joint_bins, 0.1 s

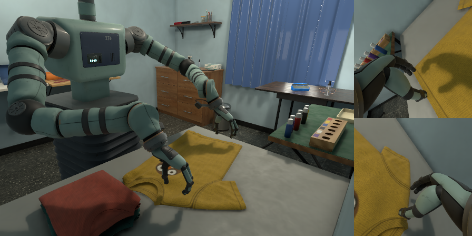R joints 41 34 -37 84 45 -76 63, 586 -202 47, 1 0 -100, 100 0 1, 50, tips 13 8 104, 18 71 105, 3 71 105. L joints 53 43 -60 85 51 -69 79, 580 180 48, 0 -1 -100, -100 0 0, 50, tips 13 -8 104, 18 -71 105, 4 -71 105. Torso joints 279. Base. Camera 827 -577 398, -50 79 -34, 84 54 0

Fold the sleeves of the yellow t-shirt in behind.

128 128 128 128 128 128 128 158 128 128 128 128 128 128 128 128 128 128 128 128 127 128 128 128 159 128 128 128 128 128 128 128 128 128 128 128 128 128
